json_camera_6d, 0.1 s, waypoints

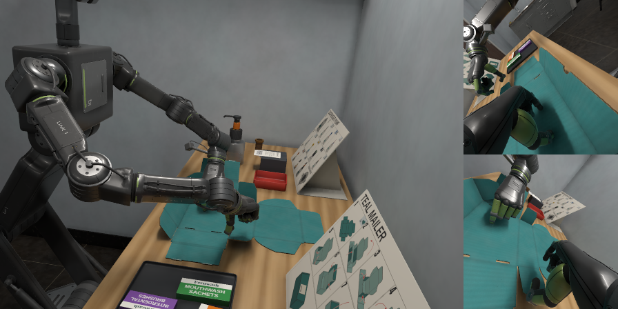R 20 206 1076, 4 85 52, 51 -46 72, 25, tips 22 20 105, 16 77 107, 6 44 75, -10 40 66, -22 39 60. L -85 168 1267, -8 95 32, 11 -31 94, 30, tips 17 -13 124, 16 -72 125, 6 -44 73, -10 -41 65, -22 -40 59. Base. Camera 1394, 8 -94 -32
{"right": {"position": [0.020, 0.206, 1.076], "rotation": [-0.858, -0.240, 0.453, 0.512, -0.463, 0.723], "gripper": 0.025, "thumb": [0.022, 0.020, 0.105], "index": [0.016, 0.077, 0.107], "middle": [0.006, 0.044, 0.075], "ring": [-0.010, 0.040, 0.066], "little": [-0.022, 0.039, 0.060]}, "left": {"position": [-0.085, 0.168, 1.267], "rotation": [-0.990, -0.111, 0.084, 0.115, -0.307, 0.945], "gripper": 0.030, "thumb": [0.017, -0.013, 0.124], "index": [0.016, -0.072, 0.125], "middle": [0.006, -0.044, 0.073], "ring": [-0.010, -0.041, 0.065], "little": [-0.022, -0.040, 0.059]}, "base": [0.000, 0.000, 0.000]}

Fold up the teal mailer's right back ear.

{"right": {"position": [0.022, 0.216, 1.072], "rotation": [-0.856, -0.248, 0.454, 0.517, -0.464, 0.720], "gripper": 0.027, "thumb": [0.022, 0.017, 0.106], "index": [0.016, 0.077, 0.107], "middle": [0.007, 0.044, 0.074], "ring": [-0.010, 0.040, 0.066], "little": [-0.021, 0.039, 0.059]}, "left": {"position": [-0.090, 0.181, 1.275], "rotation": [-0.989, -0.122, 0.080, 0.114, -0.310, 0.944], "gripper": 0.027, "thumb": [0.015, -0.018, 0.124], "index": [0.015, -0.076, 0.126], "middle": [0.006, -0.044, 0.072], "ring": [-0.010, -0.041, 0.065], "little": [-0.021, -0.040, 0.058]}, "base": [0.000, 0.000, 0.000]}
